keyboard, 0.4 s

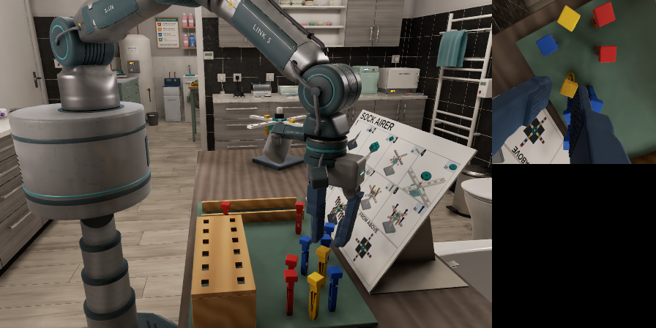R 129 300 525, 1 100 0, -81 0 59, 27. Base. Camera 413, 0 31 95, 100 1 0

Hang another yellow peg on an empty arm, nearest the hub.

> a1 f5 w1 e2
